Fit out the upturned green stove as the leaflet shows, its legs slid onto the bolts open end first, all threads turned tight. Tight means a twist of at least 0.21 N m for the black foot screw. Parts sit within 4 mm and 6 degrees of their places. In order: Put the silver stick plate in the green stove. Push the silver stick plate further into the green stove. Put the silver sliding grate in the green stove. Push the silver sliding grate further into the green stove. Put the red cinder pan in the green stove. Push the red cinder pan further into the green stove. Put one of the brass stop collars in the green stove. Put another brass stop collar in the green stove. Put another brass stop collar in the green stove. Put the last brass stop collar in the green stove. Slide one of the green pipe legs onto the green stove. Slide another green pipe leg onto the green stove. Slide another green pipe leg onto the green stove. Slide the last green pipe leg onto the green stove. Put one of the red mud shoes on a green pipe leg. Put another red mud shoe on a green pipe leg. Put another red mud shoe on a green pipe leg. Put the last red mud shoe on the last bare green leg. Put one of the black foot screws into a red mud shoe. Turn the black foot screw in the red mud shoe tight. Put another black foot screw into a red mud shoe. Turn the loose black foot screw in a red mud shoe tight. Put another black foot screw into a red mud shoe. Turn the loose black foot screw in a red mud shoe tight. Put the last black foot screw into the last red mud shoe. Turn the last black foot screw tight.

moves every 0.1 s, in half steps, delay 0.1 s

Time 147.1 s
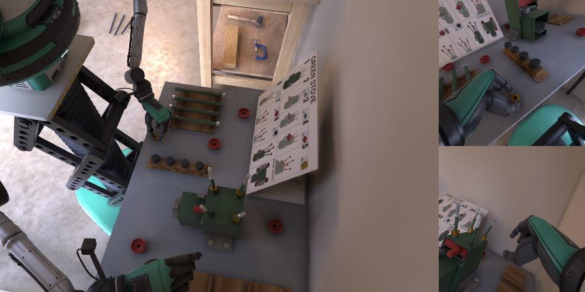C561 R489666271566564539568427503020t515523624i515571625m507543574r490540566l479539560e375646299 L448720382483591463409500542007t515470624i516440626m507455564r490458557l478459552e439628480

L500480500
L502460496
L507436482500502498500e524474507
L517416465502506498500
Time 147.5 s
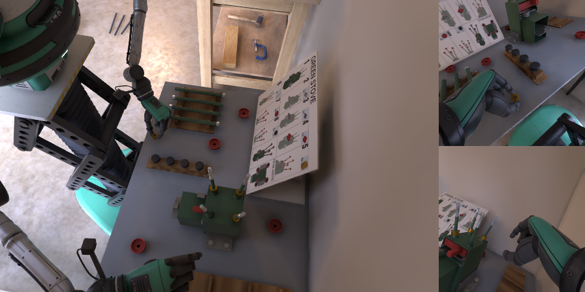C561 R489666271566564538568427503020t515523624i515571625m507543574r490540566l479539560e375646299 L449712380483591463409500542007t515470624i516440626m507455564r490458557l478458552e441624481

L530408445504512498500t501491497i501509497m500500499r500499499
L538408427504516498500t502489497i502511497
L542408415504516496500t501491497i501509497e572478446
L544412413506516496500t501492498i501508497e578474436
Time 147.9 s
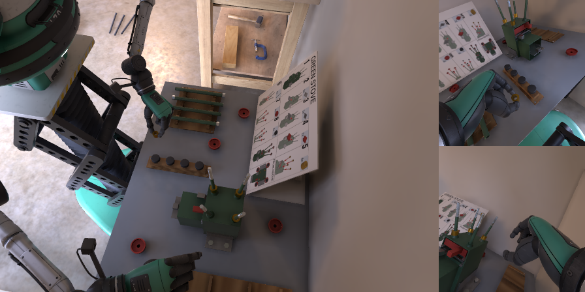C561 R489666271566564538568427503020t515523624i515571625m507543574r490540566l479539560e375646299 L456692366482593468414501551007t515470624i516440626m507455563r490457556l478458551e454619475

L545416411506516496500e574470428
L545418409504516498500i501508498e568466422
L547420407504518498500e562458416
L549426405506518496500t501490498i501510497e556454412
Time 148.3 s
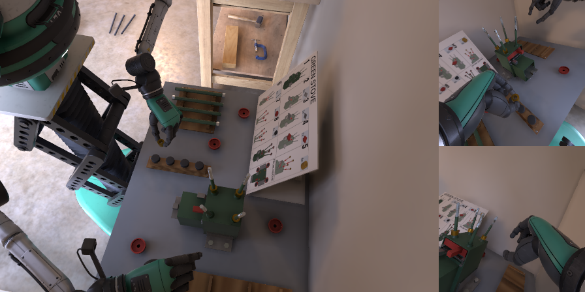C561 R489666271566564538568427503020t515523624i515571625m507543574r490540566l479539560e375646299 L466675347481595474422501562007t515470624i515440626m507455563r490457556l478458551e469612458

L549430403504516496500t501491498i501509497e547452409
L549434401504516496500t501489497i502511496
L551436398504516496500t501487497i502512496
L551438398504516496500t502485496i503514495
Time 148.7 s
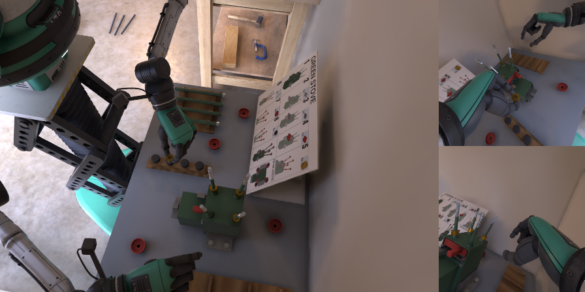C561 R489666271566564538568427503020t515523624i515571625m507543574r490540566l479539560e375646299 L476662328481596480429501570007t515470624i516441625m507455563r490457556l478458551e477602437

L551438400504514496500t502484495i503515494
L551440400504514496500t502482494i503517493
L551450402504516496500e485466398
L550466413502514496500e475478405
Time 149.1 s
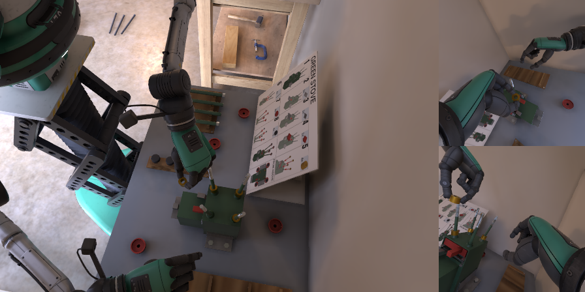C561 R489666271566564538568427503020t515523624i515571625m507543574r490540566l479539560e375646299 L489648303481597487439499580006t516469624i517441625m507455563r490457556l478458551e477593414

L536496447500508498500e478496437
L519524481
L508524500
L504510504t502486496i501515495
